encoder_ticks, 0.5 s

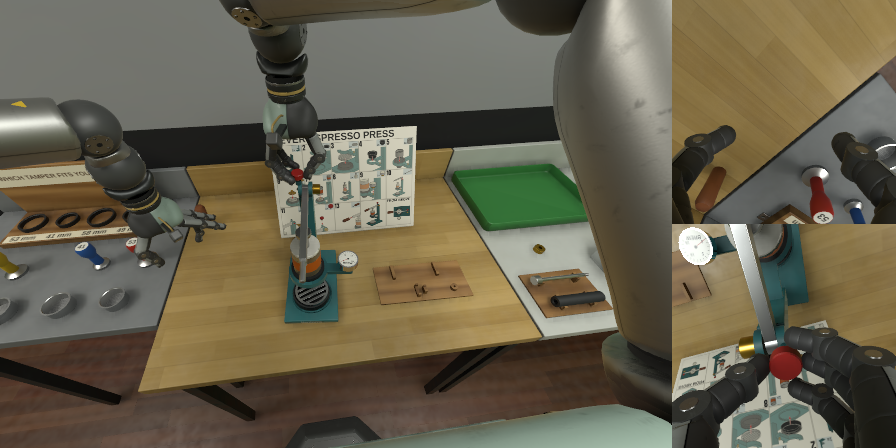R joints 130 -3 -122 72 -72 48 83, 575 12 318, 0 -1 -100, 21 98 -1, 22, tips 0 -19 145, 23 10 144, 0 21 147, -23 9 144. L joints 120 44 -130 101 -67 15 93, 547 304 147, 3 1 -100, -64 77 -1, 74, tips 0 47 145, 23 -102 129, 0 -45 146, -23 -101 131. Torso joints 777. Base. Camera 135 -9 642, 66 -9 -74, -13 -99 0
3525,2014,661,2862,1226,2593,2988,22,0,-19,145,23,10,144,0,21,147,-23,9,144,3414,2548,567,3201,1284,2222,3106,74,0,47,145,23,-102,129,0,-45,146,-23,-101,131,777,0,0,2048

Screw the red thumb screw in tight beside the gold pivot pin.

3596,1986,545,2912,1407,2674,2466,34,0,-26,145,23,21,146,0,26,147,-23,20,146,3415,2547,567,3200,1283,2224,3105,75,0,47,145,23,-103,129,0,-46,146,-23,-103,128,776,0,0,2048
